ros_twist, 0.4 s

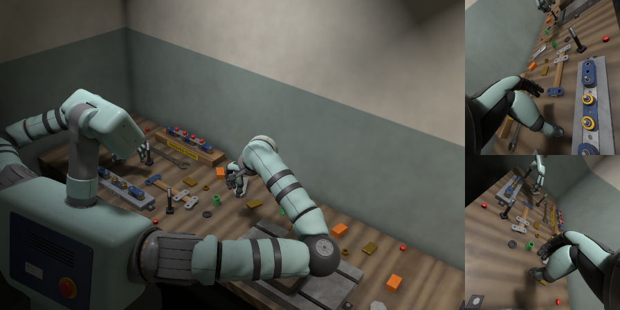R 472 -185 126, 0 0 -100, 58 81 0, 26, tips 13 20 104, 17 59 105, 4 58 105. L 489 201 86, 0 0 -100, -58 81 0, 73, tips 13 4 104, 18 -82 105, 3 -82 106. Base. Camera -497 -643 942, 75 37 -55, 46 -89 4

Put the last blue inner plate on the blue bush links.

right_twist: {linear: {x: 0.000, y: -0.001, z: 0.000}, angular: {x: 0.00, y: 0.00, z: 0.00}}
right_gripper: {position: 0.026}
right_thumb: {thumb_x: 0.000, thumb_y: 0.000, thumb_z: 0.000}
right_index: {index_x: 0.000, index_y: 0.000, index_z: 0.000}
right_middle: {middle_x: 0.000, middle_y: 0.000, middle_z: 0.000}
left_twist: {linear: {x: 0.052, y: -0.103, z: -0.018}, angular: {x: 0.00, y: 0.03, z: 1.16}}
left_gripper: {position: 0.073}
left_thumb: {thumb_x: 0.000, thumb_y: 0.000, thumb_z: 0.000}
left_index: {index_x: 0.000, index_y: 0.000, index_z: 0.000}
left_middle: {middle_x: 0.000, middle_y: 0.000, middle_z: 0.000}
cmd_vel: {linear: {x: 0.000, y: 0.000}, angular: {z: 0.000}}
